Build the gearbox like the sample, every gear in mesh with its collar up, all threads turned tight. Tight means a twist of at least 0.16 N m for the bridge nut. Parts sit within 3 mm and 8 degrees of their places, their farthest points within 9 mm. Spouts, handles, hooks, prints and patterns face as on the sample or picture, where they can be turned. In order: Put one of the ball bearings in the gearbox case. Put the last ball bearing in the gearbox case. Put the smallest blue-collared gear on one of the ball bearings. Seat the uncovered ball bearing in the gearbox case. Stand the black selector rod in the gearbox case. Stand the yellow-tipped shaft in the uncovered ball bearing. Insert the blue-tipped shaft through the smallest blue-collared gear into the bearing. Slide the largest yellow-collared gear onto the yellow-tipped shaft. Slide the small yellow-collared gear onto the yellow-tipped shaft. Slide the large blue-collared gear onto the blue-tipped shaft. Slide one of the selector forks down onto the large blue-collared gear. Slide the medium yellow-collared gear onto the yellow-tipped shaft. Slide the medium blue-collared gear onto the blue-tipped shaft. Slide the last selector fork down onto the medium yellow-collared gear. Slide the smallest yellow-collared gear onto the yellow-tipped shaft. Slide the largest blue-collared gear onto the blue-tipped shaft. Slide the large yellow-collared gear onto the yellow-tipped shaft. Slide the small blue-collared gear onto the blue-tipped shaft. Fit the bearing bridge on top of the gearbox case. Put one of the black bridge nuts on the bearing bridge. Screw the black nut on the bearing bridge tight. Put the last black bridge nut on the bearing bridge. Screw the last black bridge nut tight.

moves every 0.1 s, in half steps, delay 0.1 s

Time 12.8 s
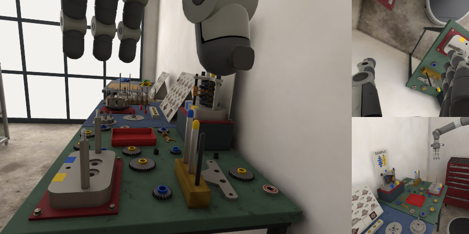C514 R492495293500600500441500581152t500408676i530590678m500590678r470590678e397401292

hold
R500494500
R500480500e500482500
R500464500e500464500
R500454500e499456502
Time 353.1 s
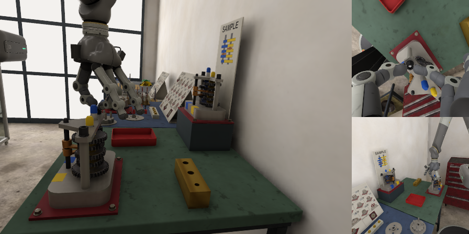C514 R452532383502600499592498460012t500481658i530616664m500516661r470616664e408374396

R500500502500392500500i500506495r500506495
R500498500500392500500t500501500i500506495m500500499r500506495
R500498500500392500500r500505496
R500500500500392500500t500505500i500505496m500495499
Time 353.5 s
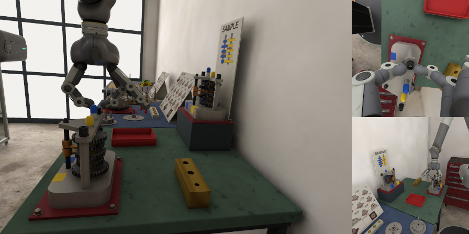C514 R452532383502600501591498542013t500480658i530620661m500517661r470622659e408373388

R500502500500394500500t500505500
R500500500500400500500t500505500m500495500
R502500500500438500500t500500499m500499499
Rt500503497i500499501m500494496r500498502
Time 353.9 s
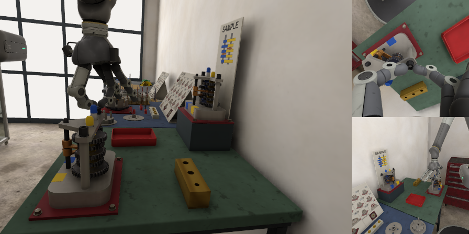C514 R452532383501600502536498593009t500483659i530624657m500515661r470624657e408374381

Rt500505496i500494505m500490494r500493506
Rt500507495i500493506m500488493
R500498500t500509494i500492506m500486492r500492506
Rt500515490i500492506m500477485r500492506
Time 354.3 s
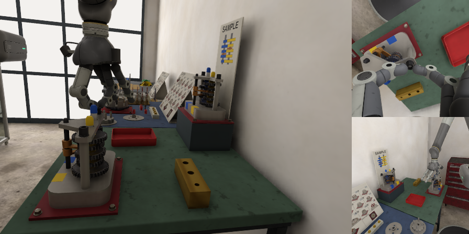C514 R452532384501600502533498594009t500482658i530619662m500515660r470619662e408374381

R500498500500508500500t500518488i500492506m500473481r500492506
R500498500500544500500i500492505m500472481r500492505
R500498500500582500500t500519487i500492505m500471480r500492505
R500500500500598500500i500492505r500492505
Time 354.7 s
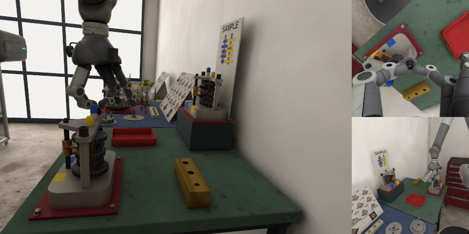C514 R452532384501600501554498584009t500482659i530609669m500515660r470609669e408374382

R500500500500602500500t500520487i500492505r500492505
R498500498500602500500i500492504r500492504
R498500500500602500500
R498500500500602500500
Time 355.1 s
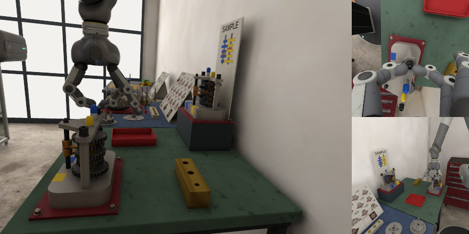C514 R452532383501600500598499522007t500483659i530600674m500514660r470600674e408374388

R498500498500602500500i500496502r500496502
R500500500500602500500
R500500500500596500500
R500500500500558498500
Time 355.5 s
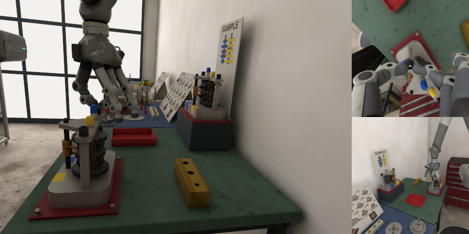C514 R452532383501600499585499447007t500483659i530596676m500514661r470595676e408374395

R500500500500518498500
R500500500500502500500
hold
Rt500514490m500477485
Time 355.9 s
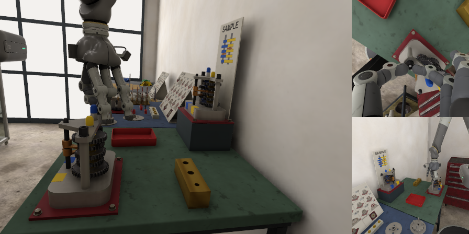C514 R452532383501600499574499433006t500484659i530595676m500514661r470595677e408374397

Rt500505497m500492496
R500498500t500499500m500501500
Rt500498500m500502500
Rt500496500m500504500
Rt500495500i500502499m500505500r500502499
Rt500496499i500515492r500516491
Ri500522487m500502499r500519489
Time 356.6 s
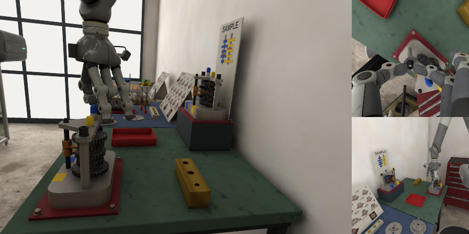C514 R452531383501600499574498433013t500481659i530595676m500517661r470595677e408374397

R500500500500492500500t500501499i500522485m500499499r500519488
R500500500500456500500i500515489r500516489
R500500500500418500500i500510492r500512491
R498500500500402500500i500506495r500508493
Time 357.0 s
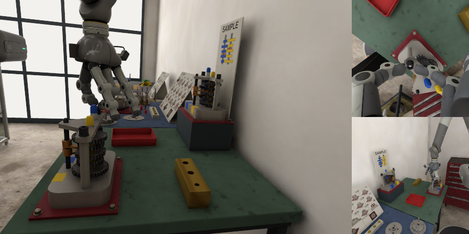C514 R452531383501600499583498445015t500480658i530618662m500518660r470616664e408374396

R498500500500400500500
R500500500500400500500i500502498r500503497
R502500500500400500500
R500502500500400500500r500505496
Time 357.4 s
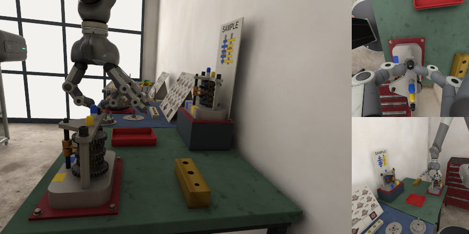C514 R452531383502600500598498519014t500480658i530624657m500517660r470620661e408373389

R500502500500400500500t500504500m500495500
R500500500500400500500t500505500
R500500500500406500500m500495500
R500500500500442500500t500500499m500499499
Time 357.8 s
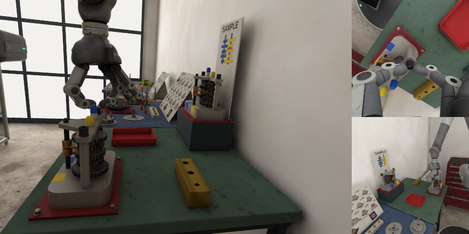C514 R452532384501600501556498583009t500482658i530624657m500515661r470624658e408374383

R500500500500490500500t500506496i500497503m500489494r500498501
R500500500500542500500t500512492i500494505m500479486r500495504
R500500500500584500500t500518489i500493506m500472480r500493506
R500500500500600500500t500518488i500492506r500492506
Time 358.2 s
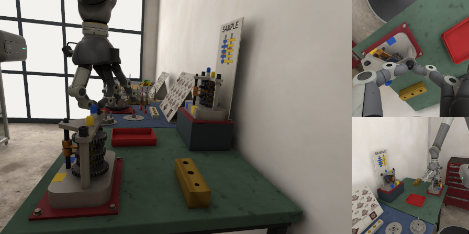C514 R452532384501600501546498589008t500483658i530622659m500514661r470622659e408374382

R500500500500602500500t500519487i500492506m500470479r500492506
R500500498500602500500i500492506r500492506
R498500498500602500500i500492505r500492505
R498500500500602500500i500492505r500492505
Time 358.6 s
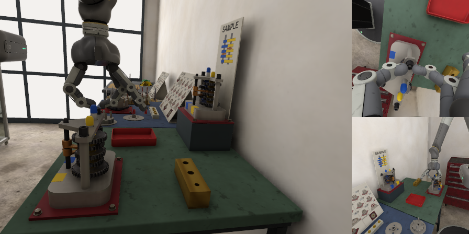C514 R452532383501600500595499531007t500483659i530613666m500513660r470613666e408374388

R498500500500602500500i500492505r500492505e501502538
R498502500500602498500i500492505r500492505
R500502502500594498500i500492505r500492505
R500500500500558500500i500493504m500470478r500493503
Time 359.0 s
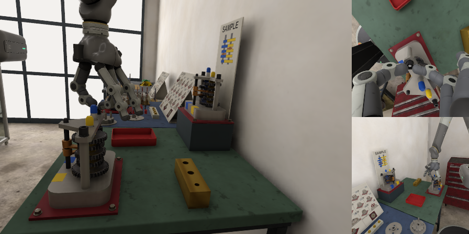C514 R452532383502600499589498454008t500483659i530604672m500514661r470604672e408374396

hold
R498500500500502500500
Rr500497501
Rt500514490m500477484r500498501
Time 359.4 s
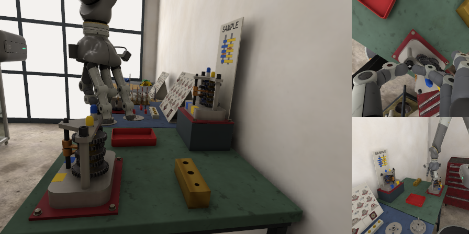C514 R452532383501600499574498433006t500483659i530597676m500513661r470595676e408374398

Rt500505497m500491496r500500501
R498498500t500499500m500501500r500501500
Rt500498500m500502500r500501499
Rt500496500m500504500
Rt500494500m500505500
Rt500496499i500513492m500505499r500514493
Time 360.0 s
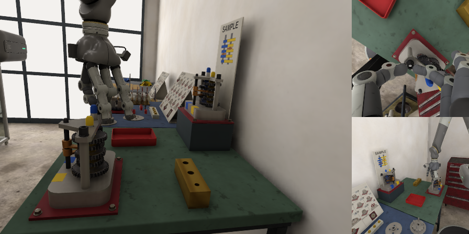C514 R452531383501600499574498433011t500481659i530597676m500516661r470596675e408374398

Rt500498499i500520488m500503499r500520489
R500500500500492500500t500501499i500520487m500500499r500517490
R500500500500456500500t500502500i500515489r500515489
R500500500500418500500m500498500r500511491
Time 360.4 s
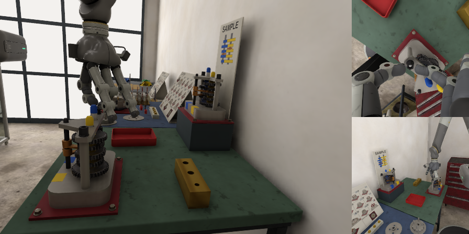C514 R452531383501600499579498439017t500479658i530617664m500519661r470614666e408374398

R500500500500402500500i500505496
R500500500500398500500i500505496r500505496
R500500500500400500500i500505496
R500500500500400500500i500505496
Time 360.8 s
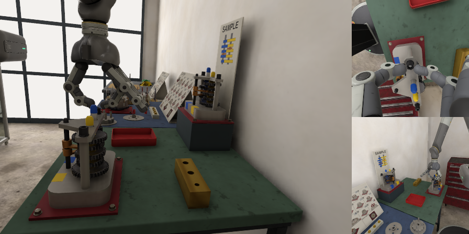C514 R452532383502600500600498509014t500480658i530621661m500517660r470624657e408374391

R500500500500400500500
R500500500500400500500t500504500m500495500
R500502500500400500500t500505500
R500502500500406500500m500494500
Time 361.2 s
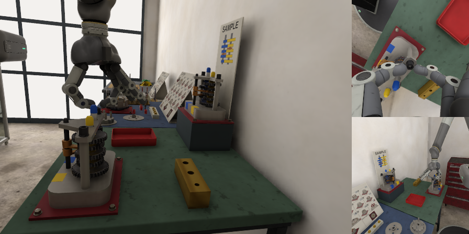C514 R452532384502600501564498577010t500481658i530624657m500515661r470625657e408373385

R500500500500444500500t500500499m500499499
R500500500500490500500t500506496i500497502m500489493r500498502
R500500500500544500500t500512491i500494505m500479485r500495505
R500500500500590500500t500518488i500493506m500471479r500491508
